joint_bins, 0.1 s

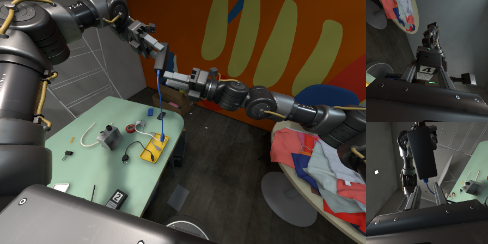R joints 85 20 -85 108 2 0 -32, 484 154 422, 4 99 12, 49 9 -87, 32. L joints 118 31 -114 56 -64 98 -83, 570 206 466, -37 -88 -30, -49 -9 87, 50. Torso joints 765. Base. Head 14 46. Camera 129 19 612, 67 17 -72, 24 -97 0

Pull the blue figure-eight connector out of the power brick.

129 123 129 124 127 127 129 73 128 128 128 128 128 128 128 92 128 128 128 128 128 128
